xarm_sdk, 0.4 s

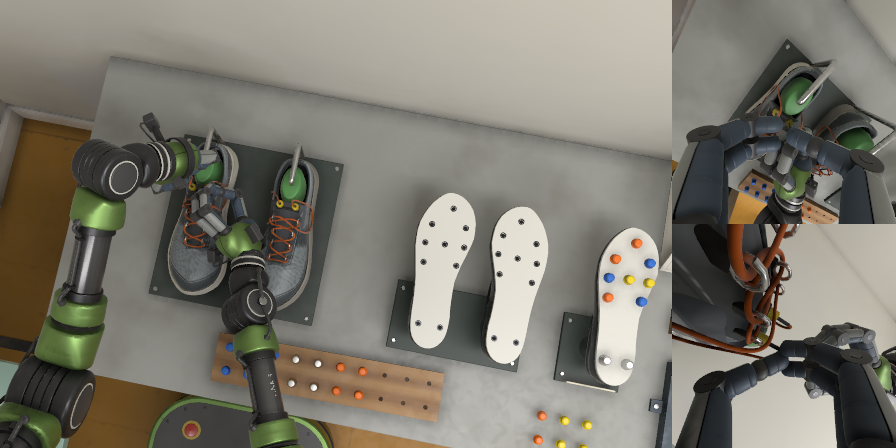R 682 84 150, 72 67 18, -55 39 74, 0, tips 0 -4 129, 12 5 131, -12 3 130. L 689 110 191, 5 1 -100, 56 -83 3, 4, tips 0 11 129, 12 -10 130, -12 -10 131. Base. Camera 489 -206 1452, 13 4 -99, 19 -98 -1
right.set_servo_cartesian([682.0, 83.8, 150.2, 76.5, 40.5, 123.8])
right.set_gripper_position(0)
right.move_thumb(0.0, -4.2, 128.7)
right.move_index(11.5, 5.0, 130.8)
right.move_middle(-11.5, 3.4, 130.5)
left.set_servo_cartesian([689.4, 109.6, 191.2, 178.5, -2.8, 33.9])
left.set_gripper_position(24)
left.move_thumb(0.0, 10.8, 129.3)
left.move_index(11.5, -10.0, 130.3)
left.move_middle(-11.5, -9.6, 130.9)
base.move(0.0, 0.0, 0.0)

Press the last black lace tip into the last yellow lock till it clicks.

right.set_servo_cartesian([681.8, 83.8, 149.8, 76.5, 40.5, 123.8])
right.move_thumb(0.0, -2.6, 127.8)
right.move_index(11.5, 3.4, 129.7)
right.move_middle(-11.5, 1.2, 129.3)
left.set_servo_cartesian([692.5, 106.3, 190.9, 180.1, 0.1, 37.7])
left.set_gripper_position(29)
left.move_thumb(0.0, 11.0, 129.7)
left.move_index(11.5, -10.1, 130.2)
left.move_middle(-11.5, -8.9, 130.8)
